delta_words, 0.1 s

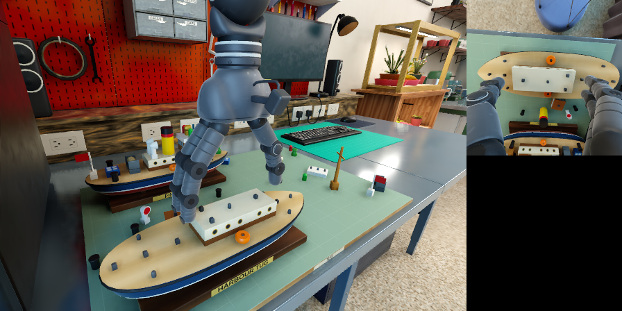R 8 178 317, 1 100 -1, -83 0 -56, 152, tips 0 -88 177, 15 86 178, -15 86 178. Camera 1174, 1 36 93, 100 -3 0

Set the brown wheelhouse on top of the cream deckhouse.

R up 4 away 1 tipaway 0 open 1t500501500i500500500m500500500
